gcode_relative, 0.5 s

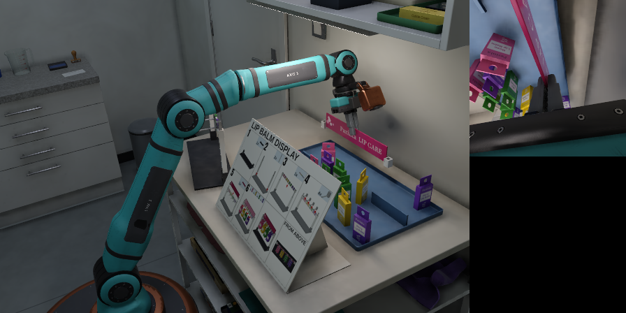R 874 -254 138, -6 -37 -93, 99 -16 0, 3. Base. Camera -151 -1142 809, 46 74 -49, 82 -56 -8

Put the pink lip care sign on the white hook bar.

G91 G1 X-68.8 Y75.6 Z46.3 A-0.2 B-0.2 C-3.0 S0.1
